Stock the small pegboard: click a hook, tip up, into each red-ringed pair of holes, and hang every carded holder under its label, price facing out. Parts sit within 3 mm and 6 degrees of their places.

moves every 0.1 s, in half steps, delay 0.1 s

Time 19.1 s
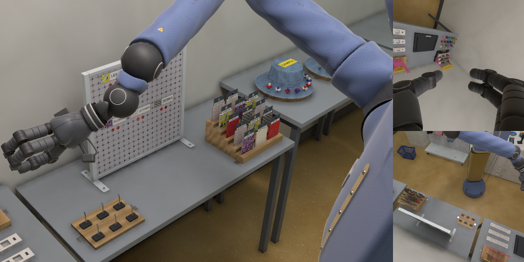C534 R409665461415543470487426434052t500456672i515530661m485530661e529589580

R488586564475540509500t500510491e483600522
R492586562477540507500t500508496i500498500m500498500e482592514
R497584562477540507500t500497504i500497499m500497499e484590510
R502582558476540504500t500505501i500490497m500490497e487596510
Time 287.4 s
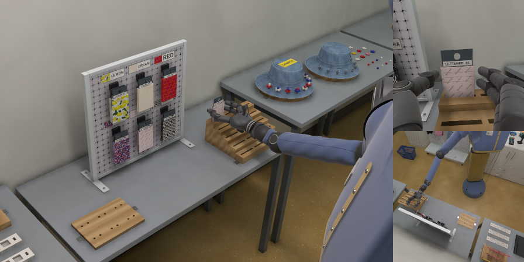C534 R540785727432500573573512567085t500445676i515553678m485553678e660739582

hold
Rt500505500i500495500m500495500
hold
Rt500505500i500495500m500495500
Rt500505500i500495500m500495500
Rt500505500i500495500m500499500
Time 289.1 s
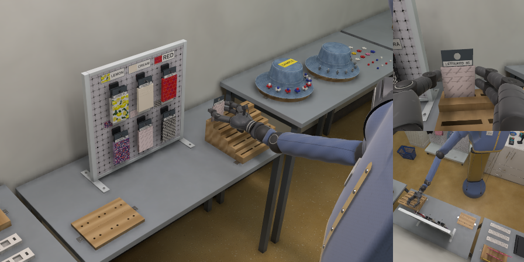C534 R540785727432500573573512567073t500451677i515545678m485549678e661739582

R500446497
R499432494
R488430486500500500500
R474440472
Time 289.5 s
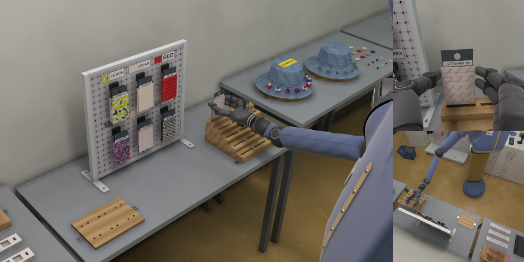C534 R540773727432500574573512567073t500451677i515545678m485549678e667734584

R450464450e495504496
R433486434e480518489
R423496426e471530482
R424500425e466534478
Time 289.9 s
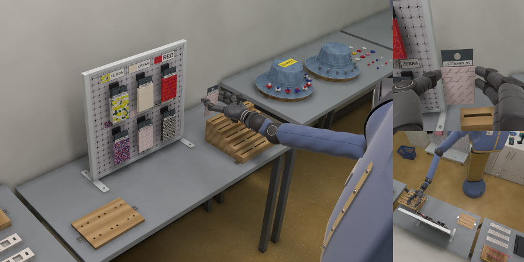C534 R527767715432501574573512567073t500451677i515545678m485549678e666738581

R426506423e460536476
R424514425e454538474
R424522425e450538473
R426522426e448538472
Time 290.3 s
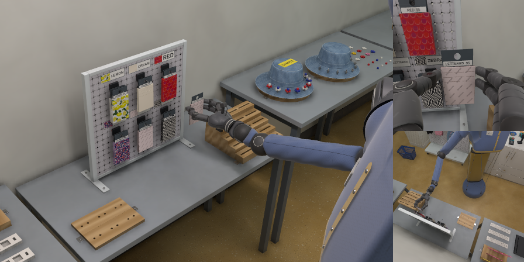C534 R512770701432500574573512567073t500451677i515545678m485549678e660744577

R427524427e447538471
R427524427e445536469
R426526426e441534468
R429526429e440534466
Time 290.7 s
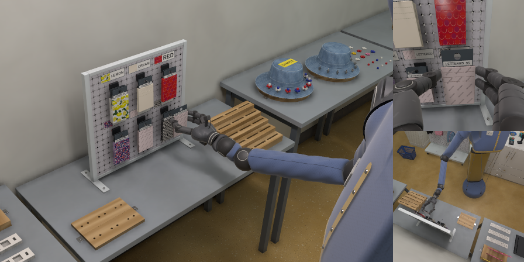C534 R494777683432500574573512567073t500451677i515545678m485549678e646754568

R431524430e442530467
R436522436e445526469
R448518446e451520474
R459514458e461516479
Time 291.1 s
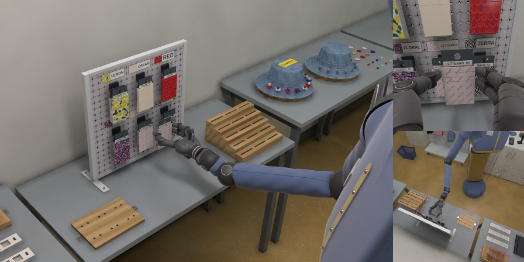C534 R479783669432500574573512567073t500451677i515545678m485549678e634760561

R472508470e472510488
R484502482
R495498491
hold
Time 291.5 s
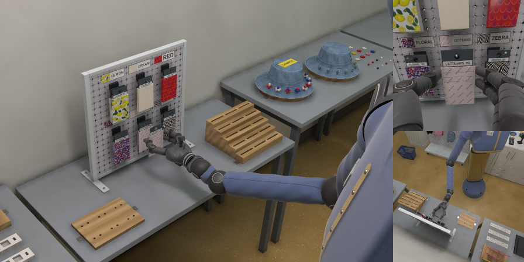C534 R473785664432500574573512567073t500451677i515545678m485549678e631762558

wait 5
R501496498
hold
hold
R494496508
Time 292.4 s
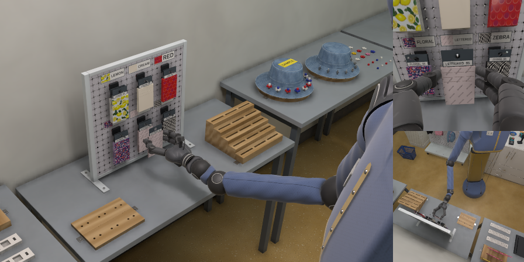C534 R473786664432500573573512567073t500451677i515545678m485549678e631762558

R485496519500500497500
R477498525
R473500527
R475504529
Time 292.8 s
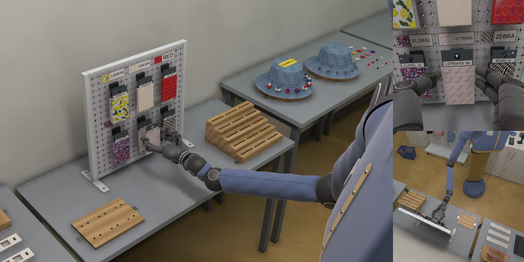C534 R468786669432501573573511567073t500451677i515545678m485549678e624761560

R476504524
R481504518e466490514
R487500513
R495498506
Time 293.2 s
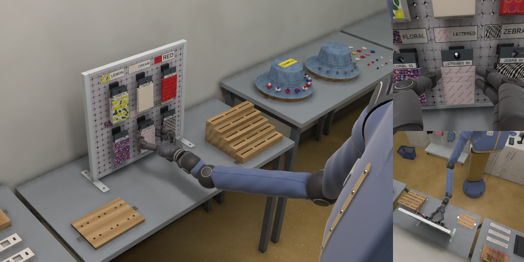C534 R464788674432501574573511567073t500451677i515545678m485549678e618759563

Rt500503499i500498500
Rt500501500i500499500m500499500
Rt500499500i500501500m500501500
Rt500498500i500502500m500502500
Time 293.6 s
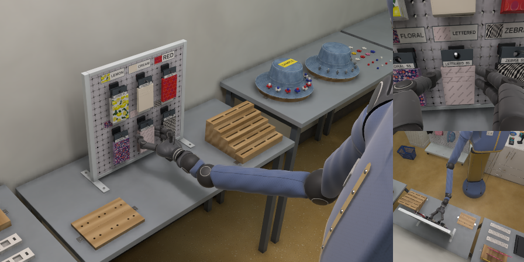C534 R463788674432501574573511567075t500451677i515546678m485549678e617759563

Rt500497500i500504500m500504500
Rt500496500i500505500m500505500
Rt500494500i500507500
Ri500506500
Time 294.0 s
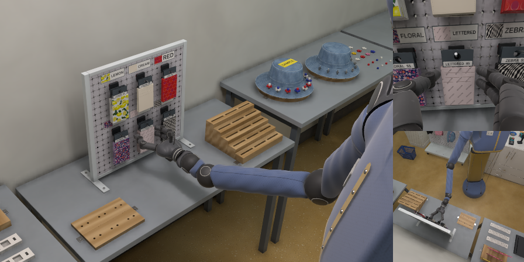C534 R463788674432501574573511567083t500446677i515551678m485554678e617759563

Rt500497500
hold
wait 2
R509494489
R520492478
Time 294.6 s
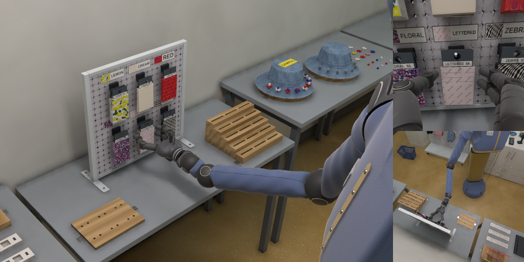C534 R464788674432501574573511567088t500444677i515554678m485554678e618759562

R535490462
R548490449
R556490439e566508481
R557488438e568506482
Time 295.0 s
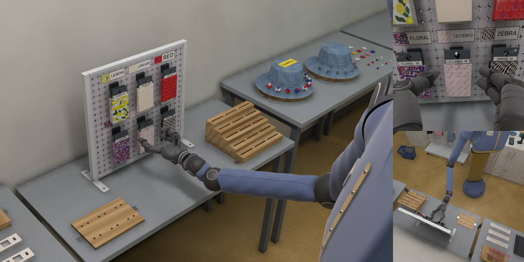C534 R472787665432502573573511567088t500444677i515554678m485554678e632762558

R556488439e566506478
R554490441e561506477
R548490449
R539492460
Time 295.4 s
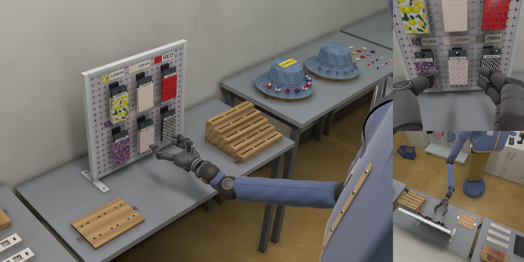C534 R484785652432502573573511567088t500444677i515554678m485555678e646763553

R525494471
R515496481
R507496491
hold
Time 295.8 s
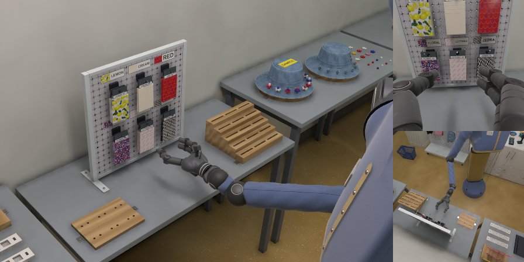C534 R489785647432502573573511567088t500444677i515554678m485555678e651763551

hold
hold
hold
hold
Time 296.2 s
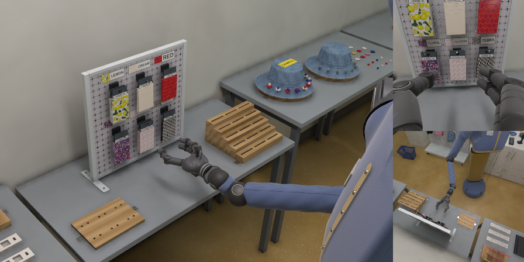C534 R489785647432501573573511567088t500444677i515554678m485555678e651763551

hold
hold
hold
hold
